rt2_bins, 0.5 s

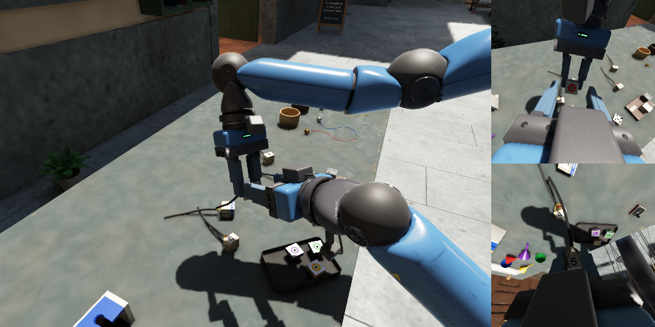R 657 -25 168, -28 31 -91, -61 -79 -8, 30. L 612 5 208, 73 -52 -44, -61 -79 -9, 56. Camera 508 401 550, 28 -77 -58, -94 -35 1

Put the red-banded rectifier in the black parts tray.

0 128 128 128 128 128 128 213 142 120 112 128 128 128 212
